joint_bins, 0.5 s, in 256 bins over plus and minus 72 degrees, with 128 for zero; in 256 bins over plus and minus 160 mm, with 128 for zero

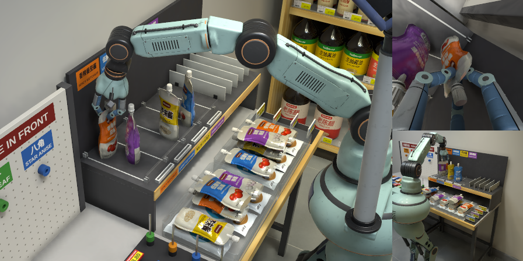R joints -21 49 48 -8 64 22, 682 231 318, 26 0 -97, 97 1 26, 1, tips 0 -12 146, 6 4 146, -7 4 146. Torso joints 305. Base. Camera -100 1261 1214, 34 -72 -60, -89 -46 4

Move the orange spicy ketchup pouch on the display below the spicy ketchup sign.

128 130 124 128 129 127 67 128 110 131 148 139 132 108 140 132 128 128 128 128
